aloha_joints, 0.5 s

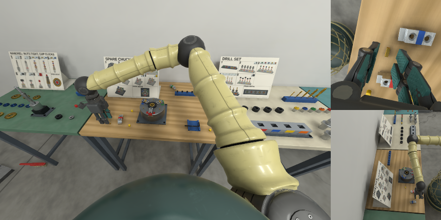R joints 108 6 72 97 -73 -73 11, 643 216 916, 1 0 -100, 96 -28 1, 34. Torso joints 574. Base. Head -15 45. Camera 129 -21 1426, 68 -18 -71, -26 -97 0
[1.891, 0.108, 1.265, 1.689, -1.281, -1.274, 0.198, 0.31, 0.574, 0.000, 0.000, 0.000, -0.261, 0.785]

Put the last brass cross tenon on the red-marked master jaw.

[1.854, 0.101, 1.241, 1.681, -1.318, -1.248, 0.167, 0.19, 0.575, 0.000, 0.000, 0.000, -0.259, 0.784]
